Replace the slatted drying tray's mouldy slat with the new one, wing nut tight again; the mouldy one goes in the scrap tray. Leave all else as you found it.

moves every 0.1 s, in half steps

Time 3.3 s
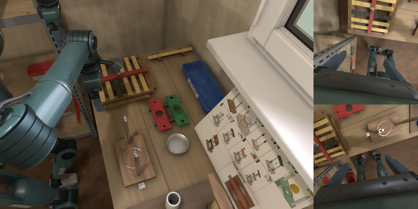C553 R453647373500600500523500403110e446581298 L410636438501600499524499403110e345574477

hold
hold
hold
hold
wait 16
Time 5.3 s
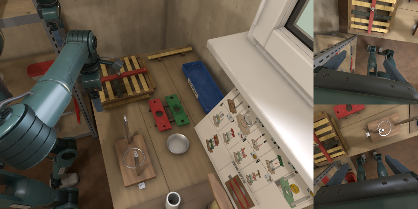C553 R453647373500600500523500403110e446581298 L410636439501600499524499403110e345574477

B500496500
B501490500
B502484500
B503479500
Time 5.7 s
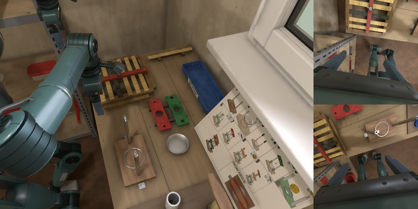C553 R455647368500600500523500403110e447581295 L412636434501600499524499403110e346574473

B503474500
B503470501
B503467501
B504465500
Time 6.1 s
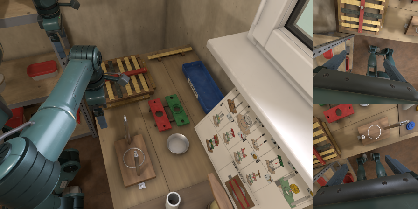C553 R459647356500600500524500403110e452581283 L416636421501600499524499403110e350574461

B504465500
B504465501
B504466501
B503468500
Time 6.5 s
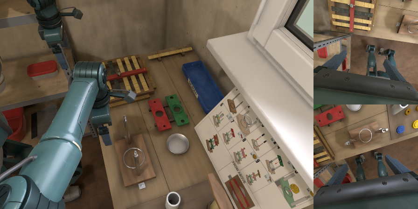C553 R464647342500600500524500403110e457581269 L421636407501600499524499403110e355574447

B503471500
B503475500
B502480500
B501486500
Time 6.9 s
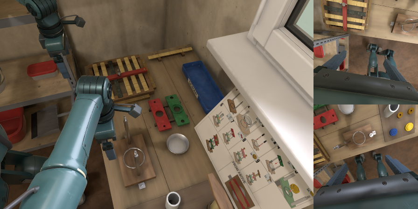C553 R468647332500600501524501403110e461581258 L425636398501600499524499403110e359574437

B501491500
B502497499
B510501492
B524502480
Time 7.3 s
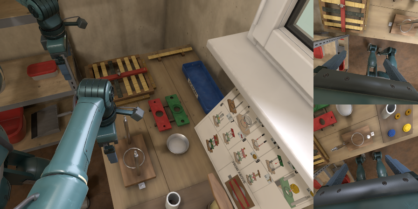C553 R470647330501600500522500403110e462581256 L428636396501600499522499403110e362574435

B540501467
B551501458
B557501453
B559501451
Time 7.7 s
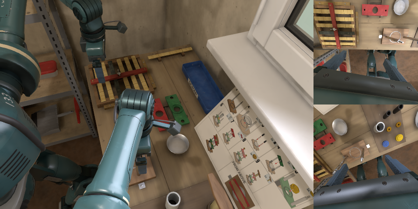C553 R494647322500600500510500400110e475581250 L460636393501600499510499400110e396574440

B556501453
B549501459
B538501468
B524501479
